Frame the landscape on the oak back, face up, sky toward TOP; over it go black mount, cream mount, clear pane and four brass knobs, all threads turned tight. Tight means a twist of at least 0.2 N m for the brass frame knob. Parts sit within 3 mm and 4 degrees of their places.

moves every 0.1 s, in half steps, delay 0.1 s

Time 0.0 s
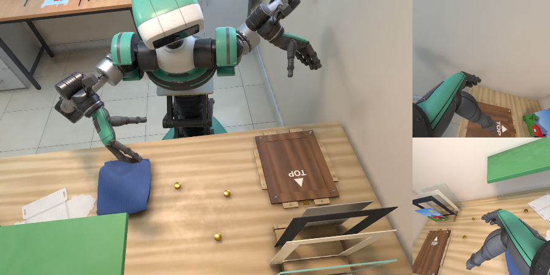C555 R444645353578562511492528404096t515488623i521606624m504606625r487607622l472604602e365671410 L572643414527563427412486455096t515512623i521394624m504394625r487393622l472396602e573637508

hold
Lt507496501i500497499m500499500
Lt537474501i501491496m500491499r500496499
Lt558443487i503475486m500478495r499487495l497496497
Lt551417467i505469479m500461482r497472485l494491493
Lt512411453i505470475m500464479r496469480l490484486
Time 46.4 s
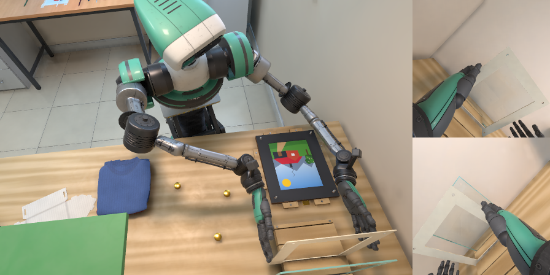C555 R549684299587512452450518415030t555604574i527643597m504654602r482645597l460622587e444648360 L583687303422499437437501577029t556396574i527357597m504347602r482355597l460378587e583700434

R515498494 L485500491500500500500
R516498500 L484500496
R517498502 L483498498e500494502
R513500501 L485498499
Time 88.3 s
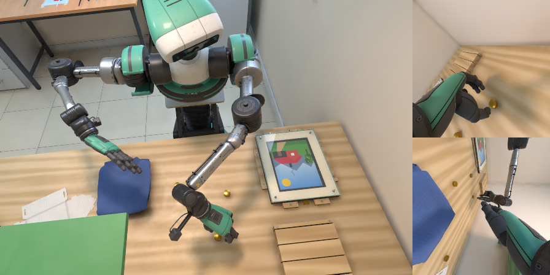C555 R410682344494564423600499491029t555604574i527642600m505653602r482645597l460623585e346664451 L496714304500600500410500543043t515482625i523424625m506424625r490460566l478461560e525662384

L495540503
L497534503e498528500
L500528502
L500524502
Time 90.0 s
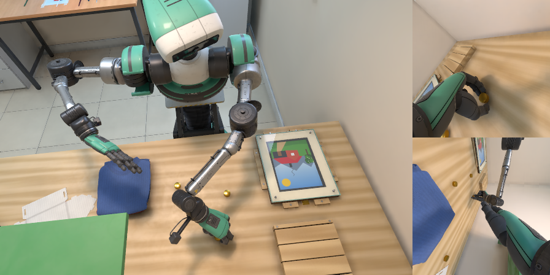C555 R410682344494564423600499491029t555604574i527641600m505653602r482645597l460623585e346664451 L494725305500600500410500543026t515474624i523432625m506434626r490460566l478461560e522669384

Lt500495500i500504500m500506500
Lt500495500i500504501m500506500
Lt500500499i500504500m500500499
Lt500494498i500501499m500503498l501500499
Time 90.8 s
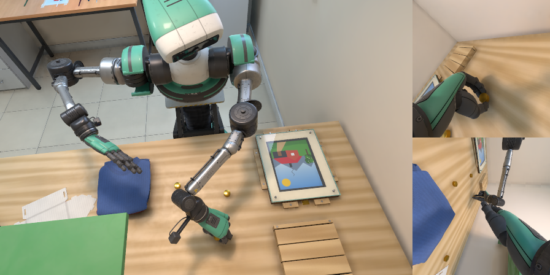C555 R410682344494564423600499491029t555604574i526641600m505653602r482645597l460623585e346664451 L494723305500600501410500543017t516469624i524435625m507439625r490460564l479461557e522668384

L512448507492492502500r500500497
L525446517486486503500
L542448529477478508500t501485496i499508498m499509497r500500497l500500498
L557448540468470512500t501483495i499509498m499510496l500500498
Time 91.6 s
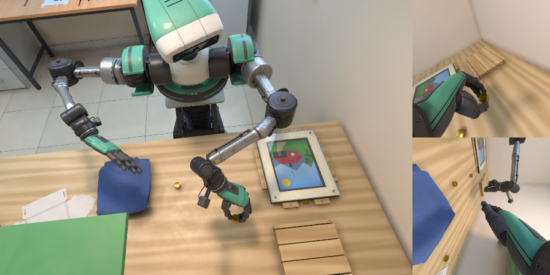C555 R410682344494564423600499491029t555604574i526641600m505653602r482645597l460623585e346664451 L512701315495593465400498510017t516469624i523436625m506439625r491460558l479460552e552661387

L572476548482456513500e558500527
L571488544500456510500i499510497m499510496r499499499l500499499e541478525
L572504540521456509500e523456519
L572514540535456510500e510446514
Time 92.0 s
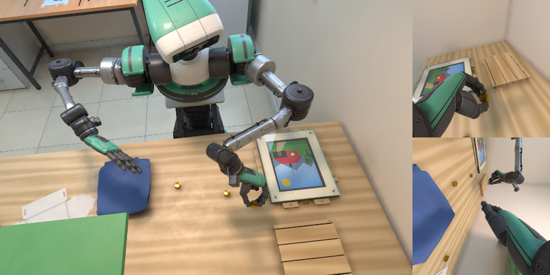C555 R410682344494564423600499491029t555604574i526641600m505653602r482645597l460623585e346664451 L527697324500590455403490480017t516469624i524436625m506439625r490459557l478459552e566659393

L572524540542456512500r500498499e502452510
L573526538542458512500e498458507
L568528533540462511500e495474503
L556530527533468508500e492484500
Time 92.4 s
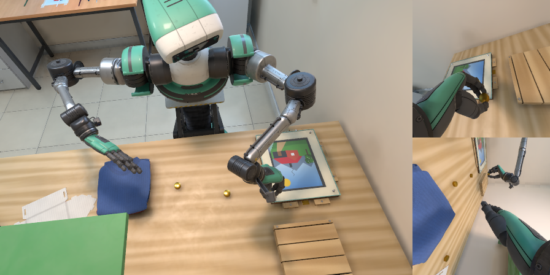C555 R410682344494564423600499491029t555604574i526641600m505653602r482645597l460623585e346664451 L542703333503599484414494449016t516469624i524436625m506439625r490457556l478459551e567649396

L538538522524478506500t501484495i498509497m500508496e491494496
L522542513515486502500t500487496i499507498m500507497e490502494
L510532506506494501500e490500492
L504522501e495500497
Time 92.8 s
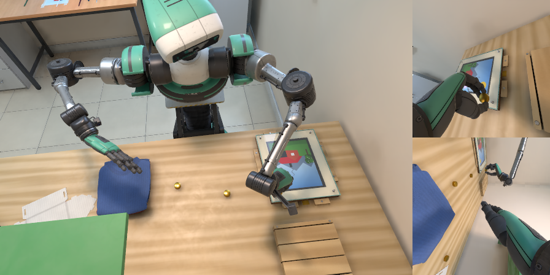C555 R410682344494564423600499491029t555604574i526641600m505653602r482645597l460623585e346664451 L549711337500600500423500436017t515470624i524436625m506439625r490457556l478459551e566647395

L500510500e498498500
Le498498499
Lt501486496
hold
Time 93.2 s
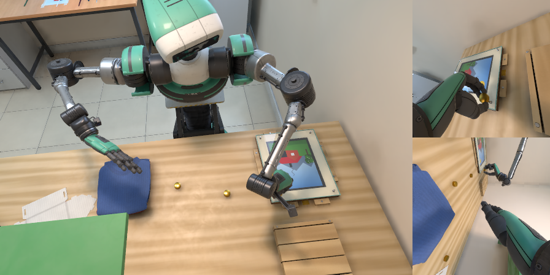C555 R410682344494564423600499491029t555604574i526641600m505653602r482645597l460623585e346664451 L550713337500600500423500436017t515470624i524436625m506439625r490457556l478459551e565647395

hold
L500500502
L500506502
L501518504
L501524504
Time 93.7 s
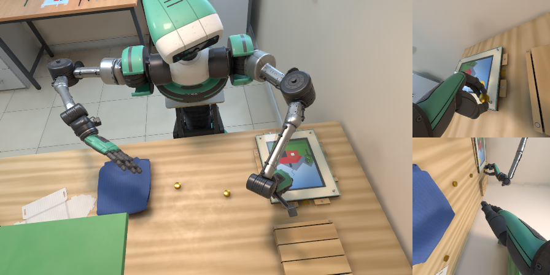C555 R410682344494564423600499491029t555604574i526641600m505653602r482645597l460623585e346664451 L550714337500600500423500436017t515470624i524436625m506439625r490457556l478459551e565647395

L501522504
L500516502
L500512500
L500508500
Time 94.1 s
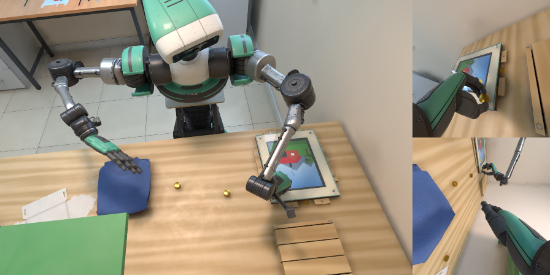C555 R410682344494564423600499491029t555604574i527641600m505653602r482645597l460623585e346664451 L550718338500600500423500436017t515470624i524436625m506439625r490457556l478459551e565649394

Lt502484495i498509497
Lt502482495i498510497m500509497
Lt502480493m499510496
hold
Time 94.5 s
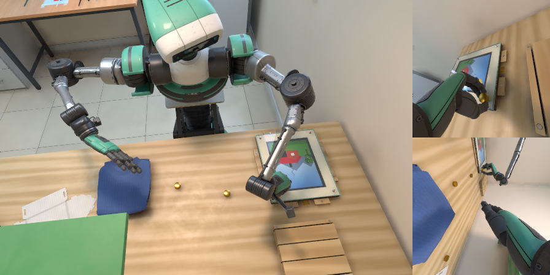C555 R410682344494564423600499491029t555604574i527641600m505653602r482645597l460623585e346664451 L550718338500600500423500436016t515469624i524436625m506439625r490457556l478459551e565649394

Li498511497
L498504500t502481494m500509496
L496504499
L493506498
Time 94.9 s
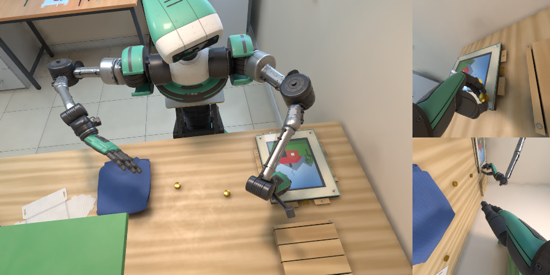C555 R410682344494564423600499491029t555604574i527641600m505653602r482645597l460623585e346664451 L549718338500600500423500436016t515468624i524435625m505440625r490457556l478459551e565649394

L494506499
L495506503
L499506504
L503506503
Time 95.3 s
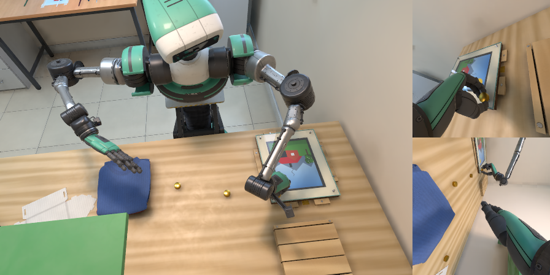C555 R410682344494564423600499491029t555604574i527642600m505653602r482645597l460623585e346664451 L549718338501600500423500436016t516468624i524435625m506440625r490457556l478459551e565650394

L504504501
L504504499
L503506495
L501506494
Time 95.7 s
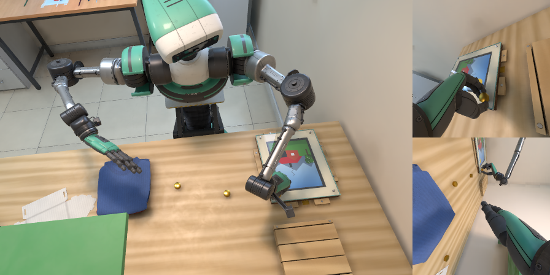C555 R410682344494564423600499491029t555604574i527642600m505653602r482645597l460623585e346664451 L549718338500600500423500436016t516468624i524435625m506440625r490457556l478459551e565650394

L497506497
L498510500
L499512502t501482494i498513495
hold
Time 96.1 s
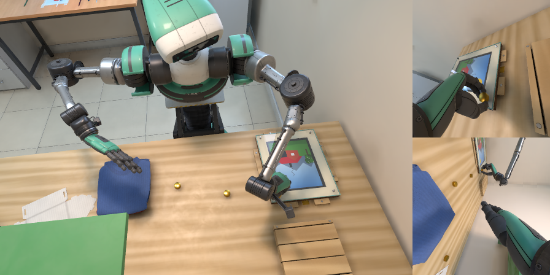C555 R410682344494564423600499491029t555604574i527642599m505653602r482645597l460623585e346664451 L549719338500600500423500436016t515468624i524435625m506440625r490457556l478459551e565650394

hold
hold
L503510503
L506508507
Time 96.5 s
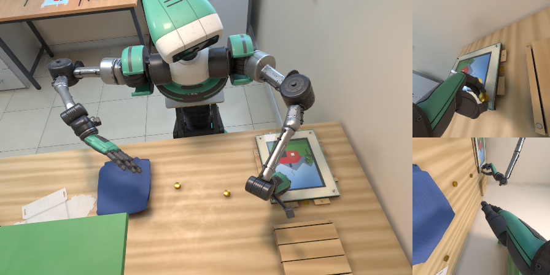C555 R410682344494564423600499491029t555604574i527642599m505653602r482645597l460623585e346664451 L549719338500600500423500436016t515469624i524436625m506440625r490457556l478459551e565650394

L506508507m500507498
hold
hold
hold
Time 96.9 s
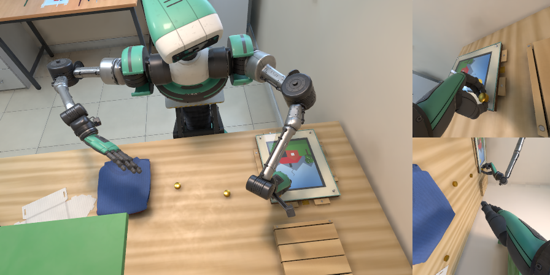C555 R410682344494564423600499491029t555604574i527642599m505653602r482645597l460623585e346664451 L550719339500600500423500436016t514469624i523437624m506440625r490457556l478459551e566650395

L494502499
L487498497
L483500496t504481494i498511497m500508496
L486502495
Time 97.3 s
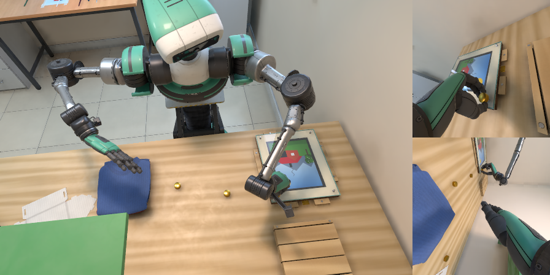C555 R410682344494564423600499491029t555604574i527642599m505653602r482645597l460623585e346664451 L549719338500600500423500436016t514469624i523437624m506440625r490457556l478459551e566650394

L494502501
L499502506
L506502507e505494505
L509500504e503490505
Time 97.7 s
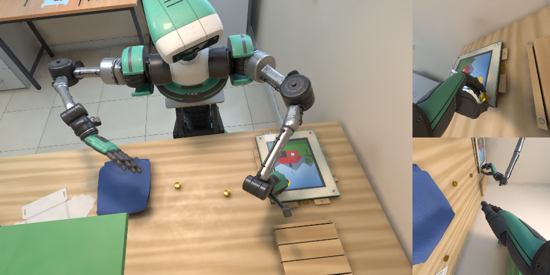C555 R410682344494564423600499491029t555604574i527642599m505653602r482645597l460623585e346664451 L548719339500600500423500436016t516469624i523436625m506440625r490457556l478459551e565650394

L510500498e500496502
L506502492
L500502490
L494502491
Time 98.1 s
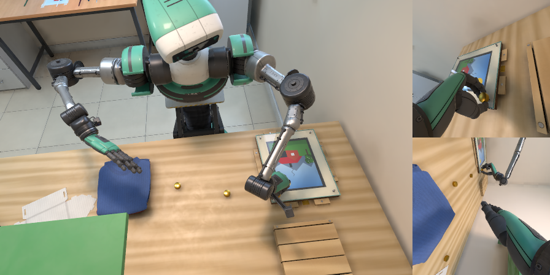C555 R410682344494564423600499491029t555604574i527642599m505653602r482645597l460623585e346664451 L549719338500600500423500436016t515469624i523436625m506440625r490457556l478459551e565649394

L494504499
L497506505
L499504506
Lt501481494m500506498
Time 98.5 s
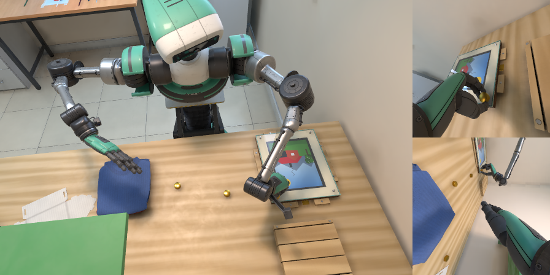C555 R410682344494564423600499491029t555604574i527642599m505653602r482645597l460623585e346664451 L548720338500600500423500436016t516469624i523436625m506442624r490457556l478459551e564650394

Ri500502497
hold
L500500502500508502500
L500502502500548502500t499480493m500504498
L503502503500592500500e539474532
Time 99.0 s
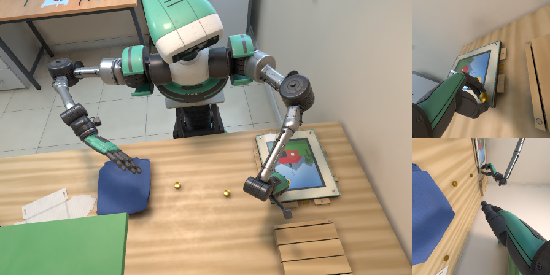C555 R410682344494564423600499491029t555604574i526642600m505653602r482645597l460623585e346664451 L548720338500600500423500436015t517470624i523436625m506442624r490457556l478459551e565650394

L503502503500616500500
L503502503502620501500e561470555
L502504501502622501500e571492565
L502504501500622502500
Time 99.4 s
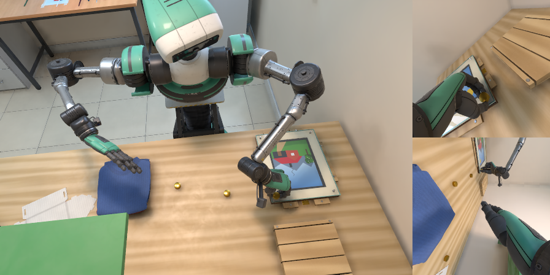C555 R410682344494564423600499491029t555604574i526641600m505653602r482645597l460623585e346664451 L549720338500600500400500507015t516469624i523436625m507441624r490457556l478459551e575644402

L500506502500622502500e587538588
L500506502500622502500
L500506502502620501500
L499506502500616502500e545528582
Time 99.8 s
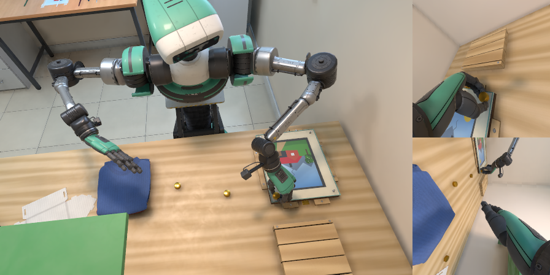C555 R410682344494564423600499491029t555604574i526641600m505653602r482645597l460623585e346665451 L549720338500600500441500581015t515468624i523435625m507440625r490457556l478459551e591650419

L499506502500606502500
L499506504500594502500t502483495i499513496m499508498
L497508503500586502500
L497506503500582502500
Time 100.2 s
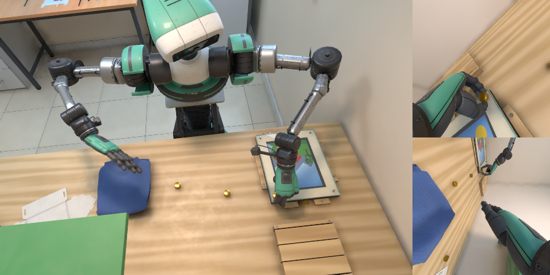C555 R410682344494564423600499491029t555604574i526641600m505653602r482645597l460623585e346664451 L550720337500600500513500599015t514467624i523435625m506439625r490457556l478459551e598654432

L497506505500582502500e501526496
L497508505502584501500e498538482
L497508505502592501500e489544462
L497506505504600501500t505483494e478534444
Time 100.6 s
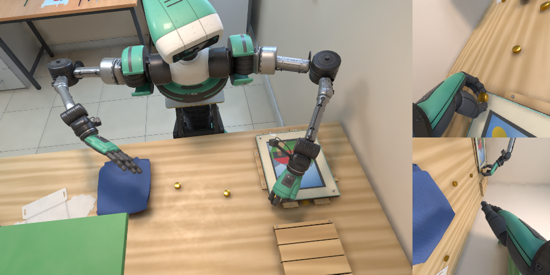C555 R410682344494564423600499491029t555604574i526641600m505653602r482645597l460623585e346664451 L549720337501600499566500575015t513468624i524436625m506439625r490457556l478459551e598659431

L497506505504610501500
L495506505502618501500
L495506505502622501500e433510401
L496504507504622501500
